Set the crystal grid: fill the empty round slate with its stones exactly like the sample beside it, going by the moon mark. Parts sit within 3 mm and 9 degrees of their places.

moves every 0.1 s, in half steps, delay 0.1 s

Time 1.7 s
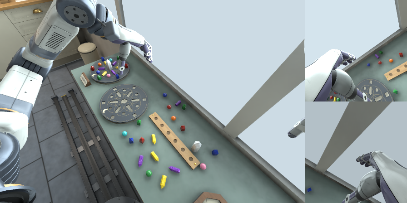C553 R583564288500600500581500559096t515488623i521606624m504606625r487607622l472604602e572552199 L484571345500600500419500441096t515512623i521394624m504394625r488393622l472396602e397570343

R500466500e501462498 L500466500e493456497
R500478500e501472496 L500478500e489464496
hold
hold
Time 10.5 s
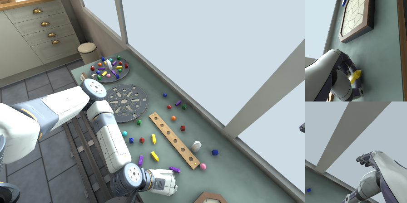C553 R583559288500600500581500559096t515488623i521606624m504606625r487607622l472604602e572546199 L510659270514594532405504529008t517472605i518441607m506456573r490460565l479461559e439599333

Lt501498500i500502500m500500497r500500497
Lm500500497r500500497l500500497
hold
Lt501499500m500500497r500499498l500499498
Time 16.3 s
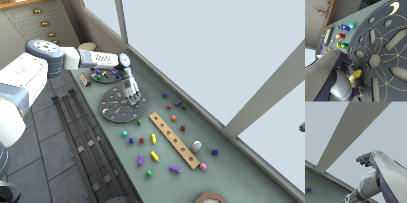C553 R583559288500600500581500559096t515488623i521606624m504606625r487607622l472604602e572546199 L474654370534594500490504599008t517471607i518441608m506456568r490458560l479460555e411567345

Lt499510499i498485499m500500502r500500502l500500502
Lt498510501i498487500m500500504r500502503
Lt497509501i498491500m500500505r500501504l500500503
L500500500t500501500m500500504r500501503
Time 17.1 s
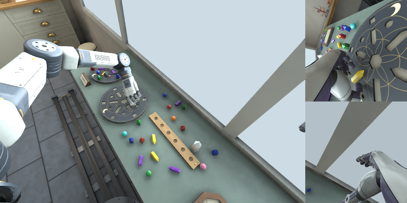C553 R583559289500600500581500559096t515488623i521606624m504606625r487607622l472604602e572546199 L475651368534594500491504600023t516480606i516426608m506457574r490460566l478460559e409566345

L536466434500510500500
L548476413500512500500
L559488396500514500500
L561496391500514500500e518494505
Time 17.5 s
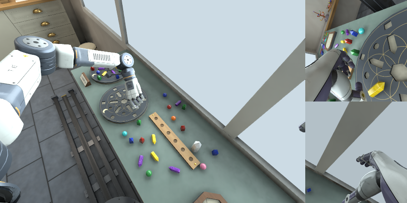C553 R583559288500600500581500559096t515488623i521606624m504606625r487607622l472604602e572546199 L483646352534594498499503600023t517480607i516426608m506457574r490460566l479461560e407564345

L561500384498516499500e528496506
L561498384498516499500e540504507
L561500386498516499500e549510506
L562500387500516500500e560510506
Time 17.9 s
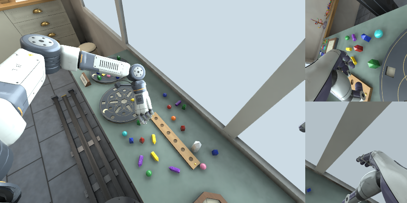C553 R583559288500600500581500559096t515488623i521606624m504606625r487607622l472604602e572546199 L496646328534594493510503599023t517480607i516426608m506457574r490460566l479461560e414564346

L562500387500516500500e569510505
L563498385500516500500e572514502
L561500384498516499500e580512498
L561500384498516499500e590510494
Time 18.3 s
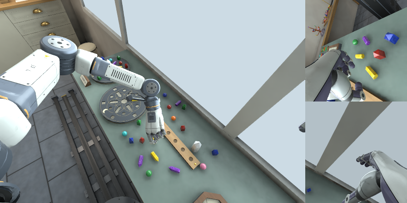C553 R583559288500600500581500559096t515488623i521606624m504606625r487607622l472604602e572546199 L507646308532594491520503598023t517480607i516426608m506457574r490460566l479461560e429567347

L558506392500514500500
L556514397500514500500
L547526415498512499500
L536530434499508497500e564524477
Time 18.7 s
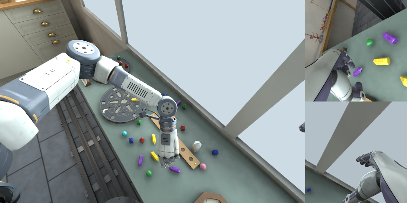C553 R583559288500600500581500559096t515488623i521606624m504606625r487607622l472604602e572546199 L519648284531594486531504595023t517480607i516426608m506457574r490460566l479461560e448571343

L521528463501504498500
L510522480
L502514494
hold
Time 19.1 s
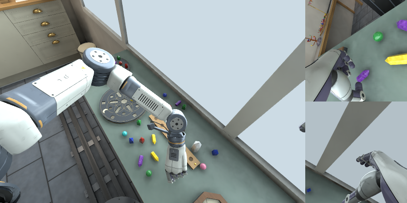C553 R583559288500600500581500559096t515488623i521606624m504606625r487607622l472604602e572546199 L522653279531594486532503595023t517480607i516426608m506457574r490460566l479461560e453573341

hold
hold
L500512500t500496500i500504500
L499524502t500495500i500505500
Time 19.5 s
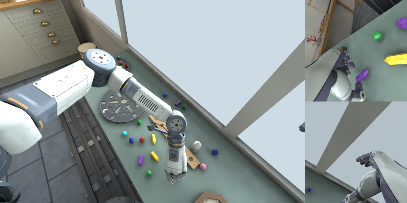C553 R583559288500600500581500559096t515488623i521606624m504606625r487607622l472604602e572546199 L522654279531594486532503595022t517479607i516427608m506457574r490460566l479461560e453574341

L499528502i501505500
L500522500i501505500
L500514500t501498500i501505500
L500508500i500505500
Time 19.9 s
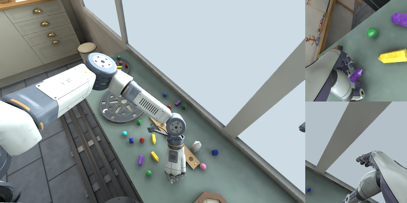C553 R583559288500600500581500559096t515488623i521606624m504606625r487607622l472604602e572546199 L522658279531594486532503595014t517474606i518434608m506457574r490460566l479461560e453577340

Lt500498500i500505500
Lt500497500i500505500
Lt501496500i501505500
Lt501496500i501505500
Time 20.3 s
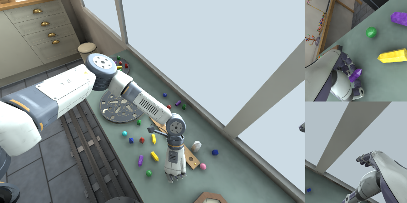C553 R583559288500600500581500559096t515488623i521606624m504606625r487607622l472604602e572546199 L522658279532594486532503595009t517472606i518439608m506457574r490460566l479461560e453577340

Lt501496500i501505500
Lt500500499i500501500
Lt500499499i500502499m500500498r500500498l500500498
L495500507m500500497r500500497
L488488515500498500500t500497499i500503499m500500497l500500497
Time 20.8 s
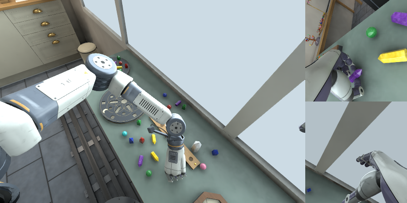C553 R583559288500600500581500559096t515488623i521606624m504606625r487607622l472604602e572546199 L522658279531594486532503595007t517471606i518440607m506456573r490460564l479461558e453577340

L474472529500496500500m500500497r500500497e465474519
L456458548500492500500m500500497l500499498e441462527
L438450566500490500500e411458530
L424450582500488500500m500500498r499499498l500499499e389460526
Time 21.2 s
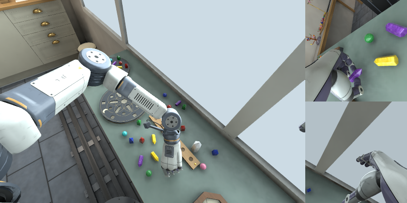C553 R584559288500600500581500559096t515488623i521606624m504606625r487607622l472604602e572546199 L516653286532594488528503596006t517469606i518440608m506456569r491460562l479460556e442570345

L417460595500488500500e380464518
L414476598499486502500e379472508
L414488598499486502500e387480498
L412496597500486500500e397480491
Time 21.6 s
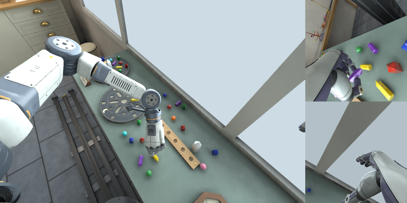C553 R583559289500600500581500559096t515488623i521606624m504606625r487607622l472604602e572546199 L499645305533594490519503598006t517469606i518440608m506456568r490459560l478460555e417564347

L412500597500486500500
L411502599500486500500
L412502597499486502500
L414500598499486502500
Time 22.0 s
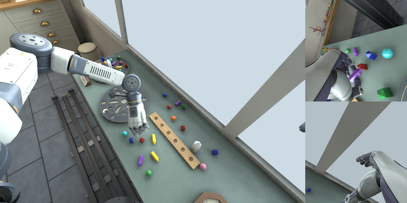C553 R583559288500600500581500559096t515488623i521606624m504606625r487607622l472604602e572546199 L481645325534594493510503599006t517469606i518440608m506456568r490459560l478460555e399561343

L414500598500486500500
L414500598500486500500
L412506597502486501500
L412514597501486503500
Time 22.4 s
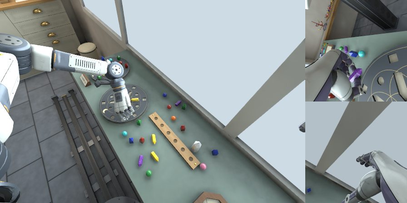C553 R583559288500600500581500559096t515488623i521606624m504606625r487607622l472604602e572546199 L462645347535594497499504600006t517469606i518440608m506456568r490459560l478460555e389559339

L418522591502488501500
L431530579500490500500
L448530557500492500500
L466526538501494503500e514504508
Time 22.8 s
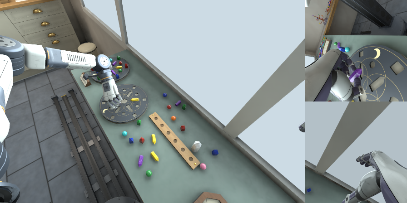C553 R583559288500600500581500559096t515488623i521606624m504606625r487607622l472604602e572546199 L448650362535594499492504600006t517469606i518440608m506456568r490459560l478460555e388560339

L481516523501496503500
hold
L497502501
hold
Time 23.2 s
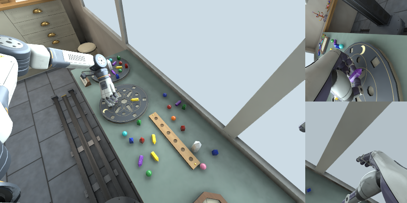C553 R583559288500600500581500559096t515488623i521606624m504606625r487607622l472604602e572546199 L445653366534594500489504599006t517469606i518440608m506456568r490459560l478460555e390561340

hold
L501500503
L500500506
L500502504
L499502502
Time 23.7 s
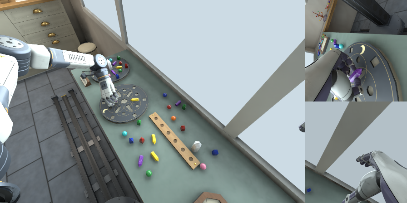C553 R583559288500600500581500559096t515488623i521606624m504606625r487607622l472604602e572546199 L445653367534594500490504599006t517469606i518440608m506456568r490459560l478460555e390561340

L500504500
L500504500
L500504500
L500504500
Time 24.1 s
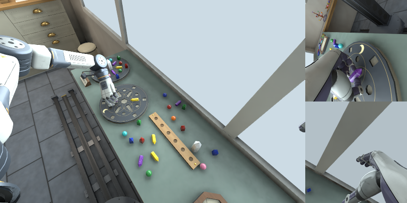C553 R583559288500600500581500559096t515488623i521606624m504606625r487607622l472604602e572546199 L445653367534594500490504599006t517469606i518440608m506456568r490459560l478460555e391561340

hold
hold
hold
Lt500499500i500502499
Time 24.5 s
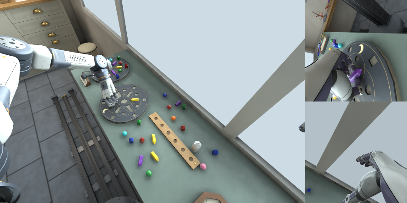C553 R583559288500600500581500559096t515488623i521606624m504606625r487607622l472604602e572546199 L445654367534594500489504599006t517469606i518440608m506456568r490459560l478460555e391561340

Lt500500499i500501500
L500498500t500502500i500498500
Lt500505501i500496500
Lt499510501i498487499m500500502r500500501l500500501
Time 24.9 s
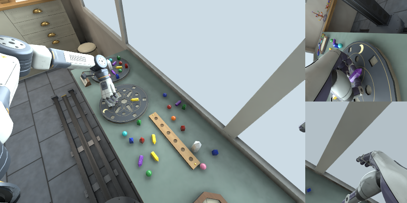C553 R583559288500600500581500559096t515488623i521606624m504606625r487607622l472604602e572546199 L445654367534594500489504599011t517473607i518437608m506456568r490459560l478460555e391561340

Lt499511500i498487499m500500504r500500502l500500502
Lt500506499i499491499m500500505r500500503
Lt500501499i500497500l500500502
L500496500m500500502r500500502
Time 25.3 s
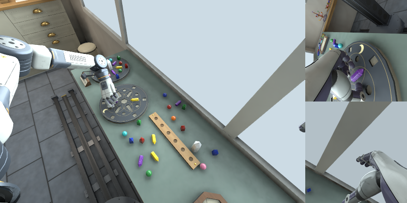C553 R583559288500600500581500559096t515488623i521606624m504606625r487607622l472604602e572546199 L445654367534594500489504599024t517481606i517426607m506457573r490459563l478460557e391561340

L501488496m500500501r500500502
L509476486500506500500i500501500m500500501l501500501
L521466472500512500500r500500502
L538464450500520500500
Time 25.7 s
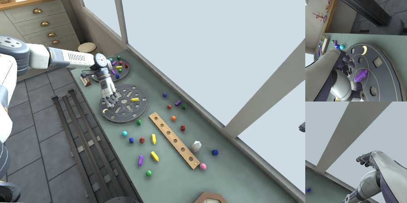C553 R583559289500600500581500559096t515488623i521606624m504606625r487607622l472604602e572546199 L447649364534594499493504600023t517480606i517427607m506457574r490459565l478460558e389560339

L554474431500528500500r500501501l500501501
L567484414500534500500
L576494403500538500500
L579498400500540500500e548506520
